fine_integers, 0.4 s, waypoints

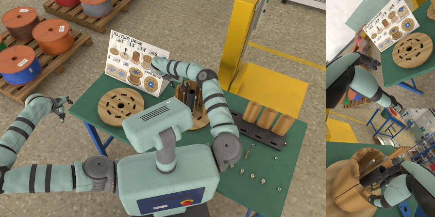R 542 -164 214, 0 0 -100, -27 -96 0, 27, tips 12 20 104, 17 59 105, 3 60 105. L 398 380 346, 0 0 -100, -94 34 0, 81, tips 13 10 103, 18 -89 104, 3 -90 105. Base. Camera -323 62 1289, 57 -9 -82, -18 -98 -1
54250,-16423,21384,31096,-4245,62,2710,1219,1978,10423,1745,5920,10542,329,5976,10513,39808,38033,34593,18066,-25698,49,8060,1268,1032,10331,1781,-8905,10425,343,-8954,10524,0,0,0

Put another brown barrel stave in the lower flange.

50542,-29150,23944,31210,3013,-70,3484,1219,1588,10423,1745,6310,10542,330,6366,10513,39820,38002,34601,18076,-25706,30,8060,1268,1032,10331,1784,-8905,10426,343,-8954,10524,1,-4,2
